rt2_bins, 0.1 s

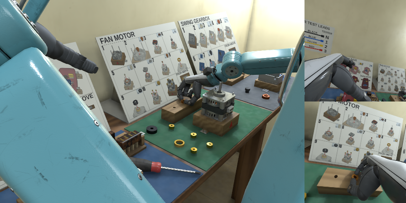R 559 -215 37, 17 42 -89, 95 -32 3, 6, tips 18 32 106, 18 61 108, 7 44 67. L 357 351 372, 32 -80 -50, -95 -30 -13, 96, tips 15 12 123, 21 -106 124, 4 -106 125. Base. Camera 6 528 484, 62 -65 -43, -72 -69 2

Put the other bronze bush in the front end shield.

0 128 128 141 128 128 128 255 128 127 129 128 129 128 128 128 128 128 128 128 128 128 128 0 128 128 128 128 128 128 128 128 128 128 128 128
